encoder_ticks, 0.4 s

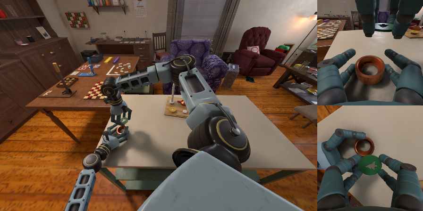R joints 107 52 -117 97 -81 77 -58, 493 -260 103, -1 -1 -100, 18 -98 1, 34, tips 19 -25 131, 19 25 131, -19 25 131, -19 -25 131. L joints 29 -8 -49 59 96 -25 8, 507 -238 33, 33 -93 -17, -94 -34 0, 57, tips 19 37 131, 19 -37 131, -19 -38 131, -19 38 131. Torso joints 665. Base. Head -53 42. Camera 103 -69 572, 44 -59 -68, -80 -60 0
3262,2634,722,3155,1124,2920,1389,34,19,-25,131,19,25,131,-19,25,131,-19,-25,131,2381,1958,1487,2717,3139,1767,2138,57,19,37,131,19,-37,131,-19,-38,131,-19,38,131,665,0,0,2048,1440,2531

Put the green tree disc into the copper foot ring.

3219,2581,722,3113,1114,2874,1295,19,19,-22,130,19,20,130,-19,20,130,-19,-20,130,2382,1959,1485,2719,3137,1768,2141,58,19,37,131,19,-38,131,-19,-32,131,-19,31,131,665,0,0,2048,1440,2531
